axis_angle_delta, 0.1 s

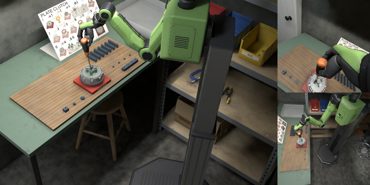R 532 -167 1162, 4 21 -98, 93 -36 -4, 22, tips 14 27 125, 24 65 125, 6 62 125, -10 44 55. Base. Camera -8 1325 2317, 12 -72 -69, -98 -20 4

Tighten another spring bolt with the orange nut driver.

position: -0.1 0.1 0.1; gripper: 0.7; thumb: 0.3 1.6 -0.4; index: -0.2 -1.1 -0.3; middle: 0.0 -0.4 -0.2; ring: 0.0 0.0 0.0
base: 0.0 0.0 0.0
